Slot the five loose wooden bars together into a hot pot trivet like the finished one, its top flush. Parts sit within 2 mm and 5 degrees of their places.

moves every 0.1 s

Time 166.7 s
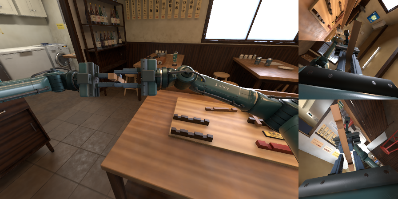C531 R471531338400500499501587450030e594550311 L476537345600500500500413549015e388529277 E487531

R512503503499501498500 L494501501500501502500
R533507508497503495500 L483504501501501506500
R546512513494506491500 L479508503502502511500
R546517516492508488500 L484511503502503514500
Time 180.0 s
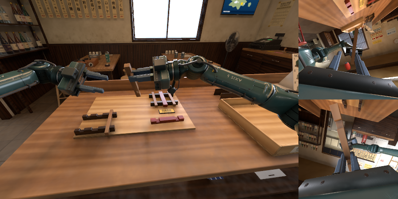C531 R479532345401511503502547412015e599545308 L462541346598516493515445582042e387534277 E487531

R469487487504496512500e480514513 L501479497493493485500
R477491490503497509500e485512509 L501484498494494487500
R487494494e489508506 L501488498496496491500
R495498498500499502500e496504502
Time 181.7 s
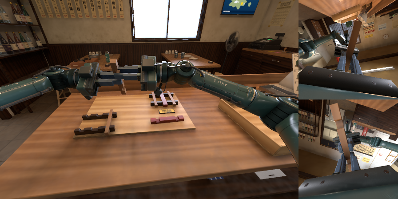C531 R471528342400500500500550413015e592550312 L477536346600501500500450587015e388538278 E487531

L500500500
R500501499500500500515
hold
hold
hold
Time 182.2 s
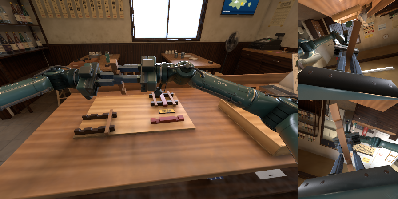C531 R471528342400500500500550413030e592550312 L477536346600501500500450587015e388538278 E487531

R503501501500500499500 L498501500501500500500
R514506503499501495500 L485506500503502504500e499494499
R526512506498502491500 L471512500505505509500
R526517508497502487500 L470516500506507513500
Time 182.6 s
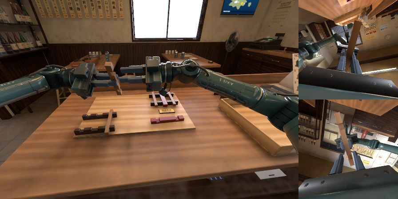C531 R476531343400506501502549413030e597547310 L471539346600507497506447584015e387536278 E487531

R519521509497502484522 L477520501507508516500
R514523509497503482500 L482521502508508517500
R513523509497504482500 L484521502508508517500
R512523509497504482500 L484521502508508517500
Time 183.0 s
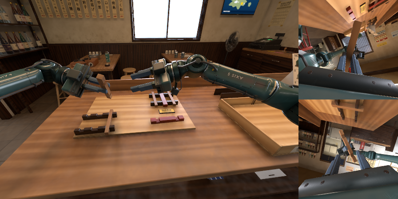C531 R483540347405531505509543410052e600540307 L462547347595530488528442576015e391533280 E487531

R512523509497503482500 L483522502508508517500
R513523509497503482500 L483522502508508516500
R513522509497503482500 L483521503508508516500
R513522509497503482500 L483521503508508517500e512489507
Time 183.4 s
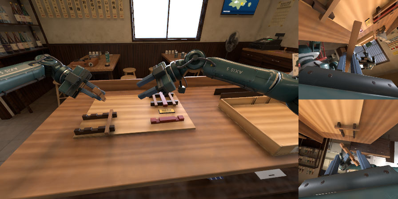C531 R489550351416554507515535408052e598534308 L455556348583553483551443564015e395530283 E487531

R513522509496503483500 L483521503508508517500
R514522509496504483500e492487503 L482520503508508516500
R514522508497504482500e489485504 L482521503507508516500
R514521508497503482500e489487504 L482520504508508517500
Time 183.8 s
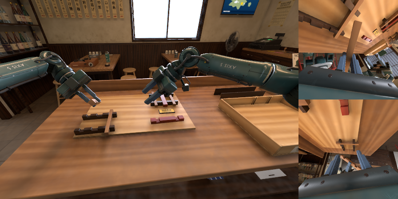C531 R495559354433574508518526405052e595528310 L447565350565573481570450551015e399526285 E487531

R514521508497503482500 L482520504508508517500
R515521508497503482500 L481520504508508516500
R514521508497503482500 L481520504508508516500
R515521509497503482500 L481519504508508517500
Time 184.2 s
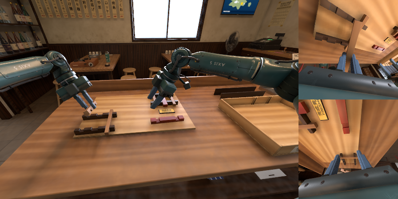C531 R501568358455589506519516403052e588525312 L439573351544588484586464536015e401524286 E487531

R515521508497503483500 L481519505508508517500
R515520508497504483500 L481520505508507516500
R515519508497504482500 L481521505508507516500
R515519508497503482500 L480523505508508517500
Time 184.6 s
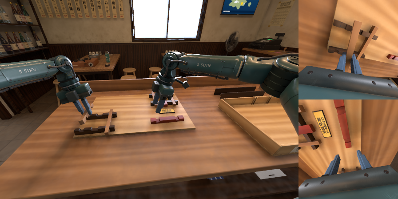C531 R507577361479598503517507402052e580523315 L431582354520598492596482522015e401522285 E487531

R515518508497503483500 L481524504507508516500e500495498
R512515506498502487500 L485520503506506512500
R508509504499502491500 L490514503504504508500
L495507501502502504500
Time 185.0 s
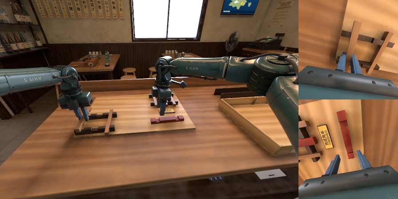C531 R512583364498600500514500401052e573523318 L424590355501600499599499512015e401521284 E487531

hold
hold
R500500500
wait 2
R499501500
